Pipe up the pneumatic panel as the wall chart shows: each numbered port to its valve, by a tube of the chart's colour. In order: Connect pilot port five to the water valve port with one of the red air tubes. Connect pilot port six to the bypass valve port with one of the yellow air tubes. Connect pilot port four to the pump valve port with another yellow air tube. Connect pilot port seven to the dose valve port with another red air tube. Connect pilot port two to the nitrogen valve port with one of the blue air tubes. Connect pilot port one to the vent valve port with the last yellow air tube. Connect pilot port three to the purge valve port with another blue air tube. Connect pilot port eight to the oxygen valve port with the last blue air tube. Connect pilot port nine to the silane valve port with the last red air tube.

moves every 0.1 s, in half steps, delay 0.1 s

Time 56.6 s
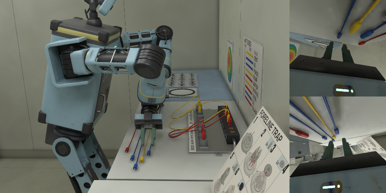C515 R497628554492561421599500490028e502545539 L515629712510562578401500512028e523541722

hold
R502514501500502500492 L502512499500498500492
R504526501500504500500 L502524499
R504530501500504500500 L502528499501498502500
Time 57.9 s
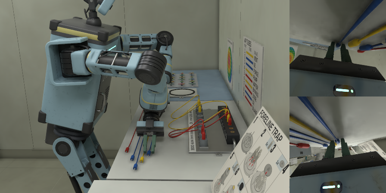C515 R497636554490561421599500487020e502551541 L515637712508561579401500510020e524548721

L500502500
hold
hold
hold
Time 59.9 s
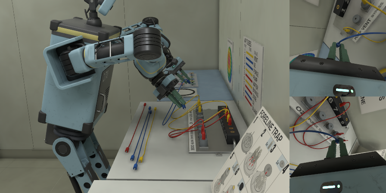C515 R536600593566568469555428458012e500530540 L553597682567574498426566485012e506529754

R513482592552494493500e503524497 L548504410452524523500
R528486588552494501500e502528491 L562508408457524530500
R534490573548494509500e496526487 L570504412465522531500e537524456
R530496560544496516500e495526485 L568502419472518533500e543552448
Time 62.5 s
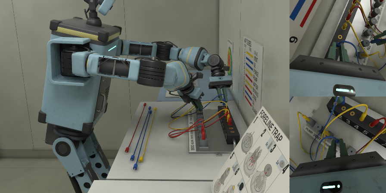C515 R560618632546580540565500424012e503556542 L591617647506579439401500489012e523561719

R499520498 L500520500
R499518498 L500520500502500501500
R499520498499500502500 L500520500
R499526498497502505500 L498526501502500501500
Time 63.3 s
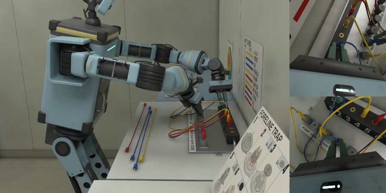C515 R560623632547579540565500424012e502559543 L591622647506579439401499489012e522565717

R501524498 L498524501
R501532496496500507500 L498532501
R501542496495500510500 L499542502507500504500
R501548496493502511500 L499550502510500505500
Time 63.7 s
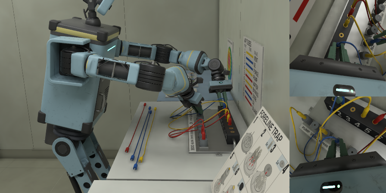C515 R560623632546579540565501424012e502560543 L591622647507579438401500489012e523565717

R500554494493502511500 L497556503
R500554494 L497552503510502505500
R500544494 L497546505510502505500
R499530496495500506500 L497532503507502504500e502500499
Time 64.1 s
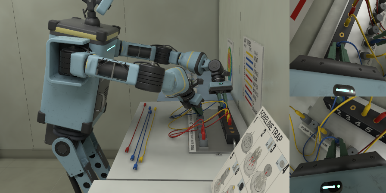C515 R560624632546579540565501424012e502561544 L591623647507579439401500489012e522566715

R499516498497500503500e502496501 L499514502502502501500e501494510
R500504500499500502500 L498502501500500500500
R500496500498500501500 L498494501
R500494500 L500492500
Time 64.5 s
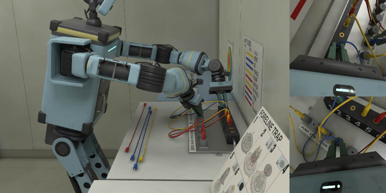C515 R560624632547579540565501424012e503560543 L591623647506578438401499489012e523565718

hold
hold
R498498501 L498498501
hold
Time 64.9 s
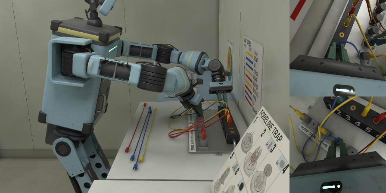C515 R560624632546579540565500424012e503560543 L591623647506579439401499489012e523564718

hold
hold
R498500501502500499516 L498498501498500501516
hold
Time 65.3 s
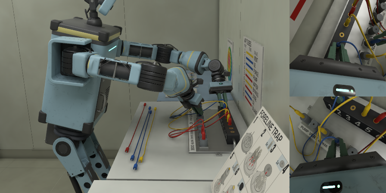C515 R560624632546580539565500424012e503560543 L591623647506579439401499489012e523564718

hold
R495512497
R496498495 L500502506
R486476488 L497478520500500500500
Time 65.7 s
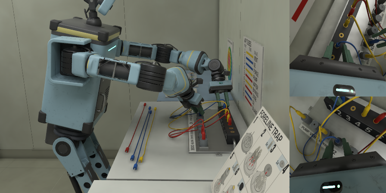C515 R560624632546579540565501424028e502560543 L591622647506579439401499489028e523564718

R471456471494498502500 L486454531506502498500
R454440451482492510500 L464438542518502499500
R442438432472486517500 L441436547532504501500
R433448416460482520500 L423446550544506499500e490414551
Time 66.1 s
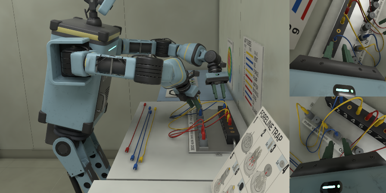C515 R554615626543582536567498425028e500552537 L588613653506582444401501490028e522557727

R426466407455480524500 L415466550550506500500e488418537
R425488403454480526500 L412488553552506501500e490434522
R425504403452480527500 L412502553552506501500e491446511
R425510403452480527500 L410510554552506501500e494458502
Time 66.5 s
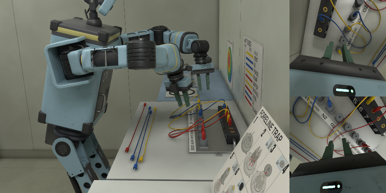C515 R537607603523597509579487440028e495538529 L567605665505598480400504495028e519540736

R427508401451480525500 L412508553554506500500e497458490
R427510401451480525500 L409508552554506500500e501462481
R427510401451480525500 L409508552554506500500e503470476
R426508399452480527500 L410510554554506500500e507476467
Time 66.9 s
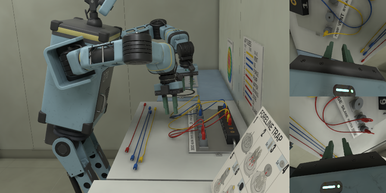C515 R521608582507597477589484458028e492532527 L547607677505598519400505502028e518531735

R425516397452480527500 L407518553552506501500e512486457
R423528396451480525500e499504498 L405530551552506501500e516500449
R424538398453480524500e504514499 L403544552550506500500e522520439
R429544402457482523500e504526499 L406552549548506500500e526536432
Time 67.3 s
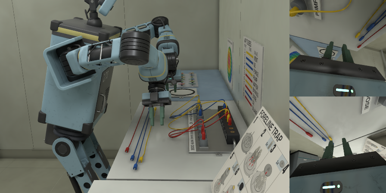C515 R505613560496583444597489476028e490531525 L527611688507583555400503508028e520528727

R434552411460484520500 L413558545542504502500e523552430
R445550427469486515500 L431554535534504500500
R462546449479490513500 L451552525523502499500
R480542475488496508500 L473546514513500500500
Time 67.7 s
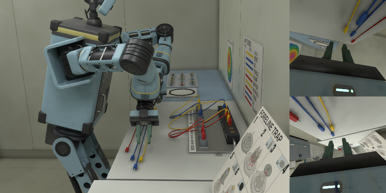C515 R492623542493565424599498489028e491538525 L510623697510564576401501512028e525538713

R493534492 L491534505
R498518499 L498518501
hold
hold
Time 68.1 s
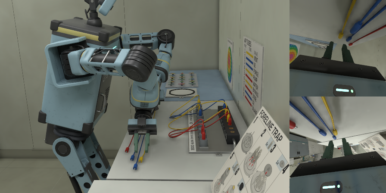C515 R490629540492562422600500490028e493544526 L508629699509562578401500512028e526545709

R500502500 L500502500
hold
hold
hold
R500510500500506500492 L496512501500498500492
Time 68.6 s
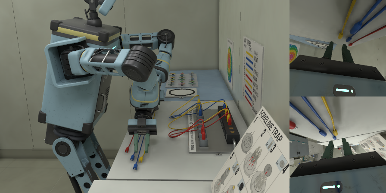C515 R490629540492562422600500490028e493544526 L508629699509562578401500512028e526546709

R501522502500510500500 L494524502500496500500
R501528502500508500500 L496530501
R500526500 L500528500
R500524500 L500524500
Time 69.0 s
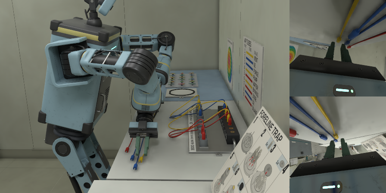C515 R490633540488562422599500485020e493547527 L507633699508562578400500510020e526549709

R498520501 L500518500
L500512500
R500506500500500500500 L500504500
hold
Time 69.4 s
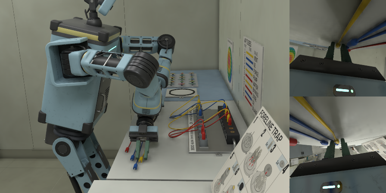C515 R490636540488561422599500485020e494550528 L507637699508561579400500510020e525552708

hold
R500506500502500499480 L500504500500500500480
hold
R502504499501500498500
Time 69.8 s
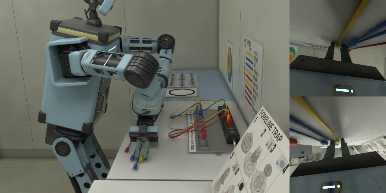C515 R490636540487561422599501485014e494550528 L507637699508561579400500510018e526552707

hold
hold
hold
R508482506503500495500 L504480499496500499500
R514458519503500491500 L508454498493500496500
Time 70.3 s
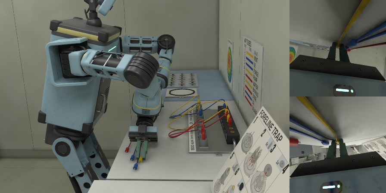C515 R490636540487561422599501484012e494550528 L507637699508561579400500510012e526552707

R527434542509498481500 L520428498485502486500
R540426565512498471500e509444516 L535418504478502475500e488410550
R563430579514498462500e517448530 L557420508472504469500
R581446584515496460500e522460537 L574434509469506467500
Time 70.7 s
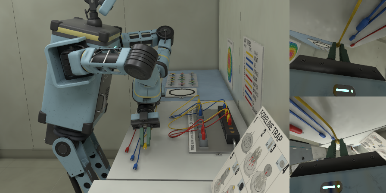C515 R496624549497567426598487485013e495541529 L511623699516568571401512511012e524538715

R596458584517496457500e522470539 L586444510467506466500
R602466582518496455500e523478541 L593450510466506464500
R597468588520496454500e524484545 L591456510464506463500e453500610
R589470597524496453500e525490549 L584458510462506463500e445538625
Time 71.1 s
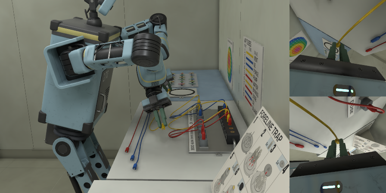C515 R515613568522572435590458484012e500534538 L529610701538577552409540508012e516524734

R580468608526496453500e524496553 L576460511459508466500e435544618
R570468615528498454500e523500558 L571464506455510469500e430544607
R558472618534498459500e522504560 L565470500453512476500e428540588
R547476622537496462500e522510558 L557478494454514485500
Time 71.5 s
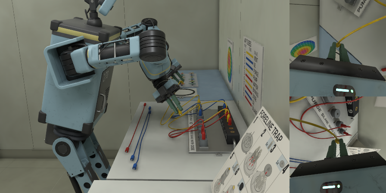C515 R533606591549571449571433476012e505533550 L547601703560576525422562496012e502532759

R528476627540496467500e519514557 L544484485452516493500
R506480632543496475500e516518560 L529492477452520502500
R502482631544494481500e512520555 L528500467453524510500
R507486627546494486500e510524547 L537508458455524518500
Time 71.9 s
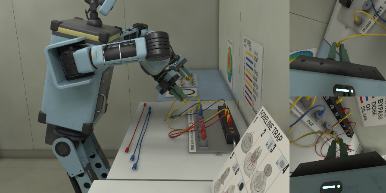C515 R540601619568568472554428456012e509535563 L557597700565575490425563482012e489538772

R519490611546496495500e509528529 L552510445461522522500
R530490595544496501500e505528515 L564506435466520525500e550510464
R536492579545496510500e503528497 L567502424471518529500e568532448
R535492567547494519500 L567498409475516537500e585540427
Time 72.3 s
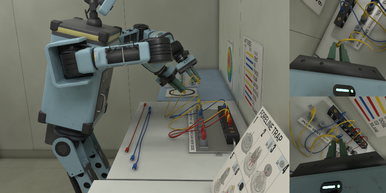C515 R543598644572569497552444436012e511541571 L568598689550576458413545479012e493539769

R529498550545494526500 L560500401483516541500
R528498531542496529500 L553496399491514538500
R531510520536496529500 L548502409493512533500
R549528519528496525500 L548520429496508528500
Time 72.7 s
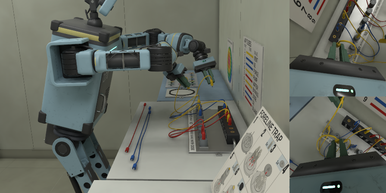C515 R550596657558578524561478424012e511548566 L582597668522579443402516485012e512545750

R562546519522496518500 L548540452498504521500
R550562514513498509500 L537558476499502511500
R529572506e496538514 L520568496499500502500
R511562503 L507558504
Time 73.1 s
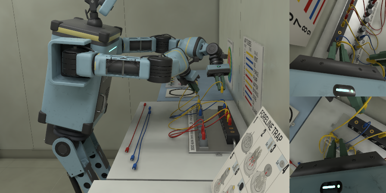C515 R561605660546580539564500423012e510558566 L591605656505580440400499491012e522553728

R502542501 L503542503
R499526498 L501526502
hold
hold
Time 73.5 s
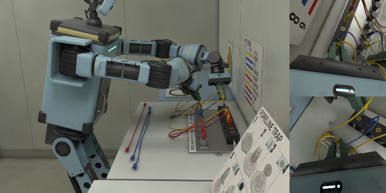C515 R562616661547579539564500423012e509563568 L592615657506579440400500490012e522559726

hold
hold
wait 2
R502506501 L500506500
R504514501501500502500 L501510502
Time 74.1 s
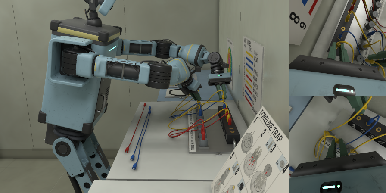C515 R562616661547579539564500423012e509563568 L592615657506580440400500490012e522559726

R504518501 L502512501
R504518499 L502512501
R502518499502500499500 L500516500
R500516500 L500520500e501504498
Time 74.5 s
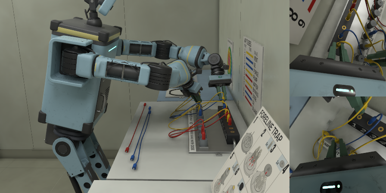C515 R563619661546580539564501423012e509565568 L592617657506580440400500490012e522560725

R500516500 L501520502
R500518500499500502500 L501518502
R500520500 L501520502
R500526500497500505500 L499526502502500501500
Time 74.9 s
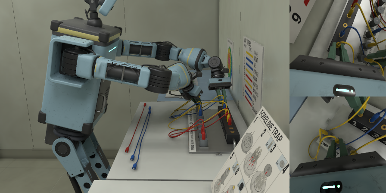C515 R564622661546579540564501423012e509568568 L593621657506580440401500490012e522562724

R500524500 L499528502
hold
hold
hold
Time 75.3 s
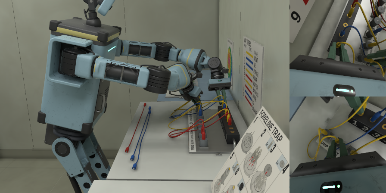C515 R564623661546580540564501423012e509568569 L593622657507579439401500490012e522563724

R501530498495500506500 L499534502507500504500
R501538498494500508500e500506513 L497544503
R501540498e500506513 L497552505510500505500
R501546496494500508500 L497558505
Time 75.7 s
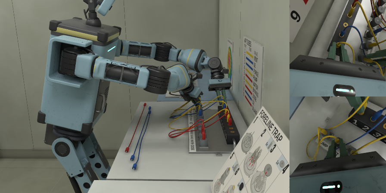C515 R564624661545580540564501423012e509568570 L593622657507579439401500489012e522563723

R501548496493500511500 L497558505
R501546496 L495548506
R501532498494502508500 L497532505507502504500
R500516500497500503500 L499516502504502501500
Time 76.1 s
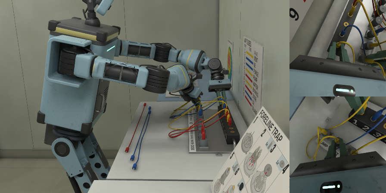C515 R564624661546579540565501424012e508568569 L593623657507579439401500489012e522564722

R500506500498500501500 L498504501502502499500
R501498502500500500500 L498496501500502500500
R501496502 L500494500
hold
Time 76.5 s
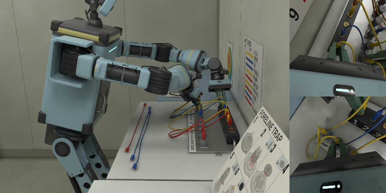C515 R563624661546579540564501424012e509569568 L593623657507579439401500489012e522564725

hold
R498500501 L498500501
hold
hold
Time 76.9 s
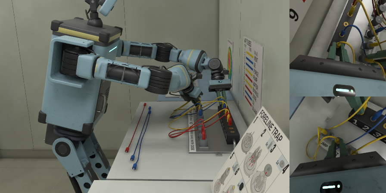C515 R563624661546580540564501424012e509568568 L593623657506579440401500490012e522563724

hold
R498500501500500500516 L498500501500500500516
hold
hold
hold
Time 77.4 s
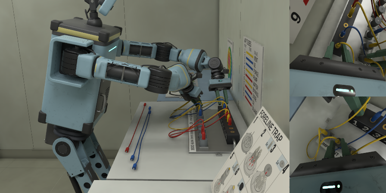C515 R564623661546579540564501424027e509568569 L593622657507579439401501490028e522563724

R496498495 L499500504
R488476487 L497476518
R474458470496498501500 L488454529504500499500
R456446444487494506500 L468444533515500500500
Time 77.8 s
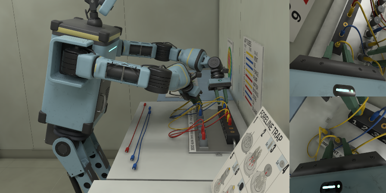C515 R562621659546579540564501424028e509567566 L592620659506579439401500490028e522562726

R447442420477490513500 L446444529525502501500
R439448401468486518500e494430437 L434448524534504500500e490424543
R434462390464482519500e488432439 L425462520540504501500
R430480385461482522500 L418480520544504501500
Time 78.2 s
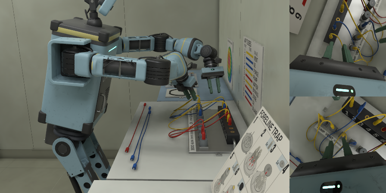C515 R551609643537588530570494428028e508555554 L582608665506588453400502491028e519548737

R429492381459482523500 L417492523544504501500
R428506377459482523500 L415506523544504501500
R428510377459482523500e474470449 L417508523544506501500
R430508377458482521500e474470454 L417508523544506501500e503460476
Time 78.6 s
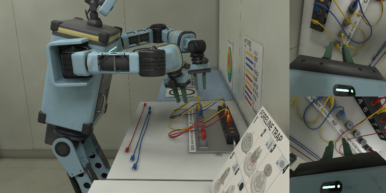C515 R536606618521598506580487441028e503546541 L563605670505599484400504495028e517537739

R429508375458482521500e470478455 L415508523544504501500e505460467
R430506377459482523500e468482457 L416504521544504499500e507466460
R428506377459484523500e469486459 L416506521544504499500e509472453
R430508377459484523500e467490460 L416508521544504501500
